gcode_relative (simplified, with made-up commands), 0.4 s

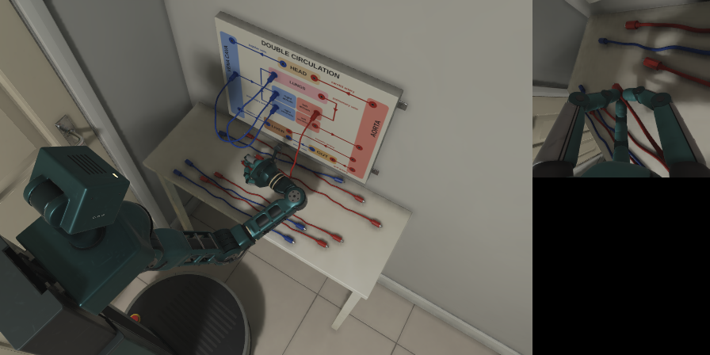R 543 85 50, 13 79 -60, -1 -61 -79, 7, tips 0 -11 150, 10 6 151, -11 6 150. Base. Camera 30 -455 1262, 37 33 -87, 64 -76 -2

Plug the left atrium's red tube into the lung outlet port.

G91 G1 X-1.8 Y-1.5 Z0.7 A-0.4 B-0.5 C-0.4 S0.0
M100 (index) -1.2 -1.1 -0.2
M100 (middle) 1.3 -0.4 -0.4
